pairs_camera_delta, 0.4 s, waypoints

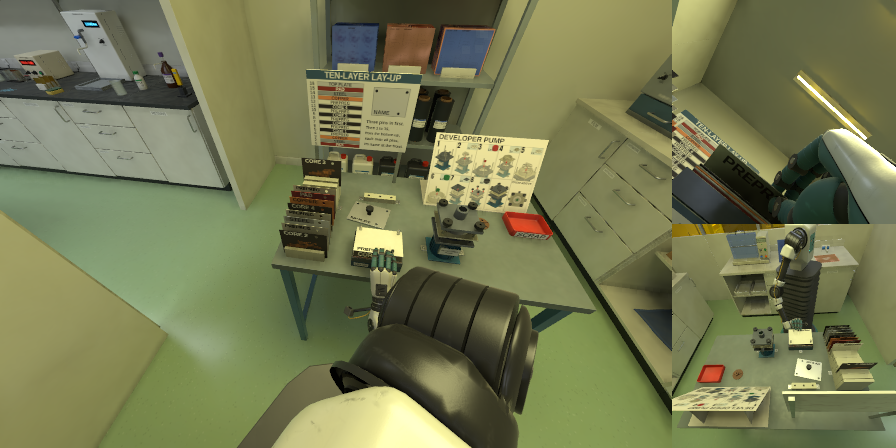R 137 93 773, 14 -78 61, -14 -62 -77, 0, tips 16 42 124, 22 53 125, 4 52 124, -13 51 121, -27 50 109. Base. Head -52 46. Camera 706, 0 -70 -72

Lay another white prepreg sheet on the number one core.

position x=+0 y=+3 z=+3 rotation rx=-8.7 ry=-0.8 rz=+1.1 thumb thumb_x=+1 thumb_y=+33 thumb_z=-18 index index_x=-3 index_y=-21 index_z=-11 middle middle_x=+0 middle_y=-7 middle_z=-3 ring ring_x=+1 ring_y=-4 ring_z=-2 little little_x=+0 little_y=-1 little_z=-1 | base forward=+0 left=+0 turn_left=+0.0
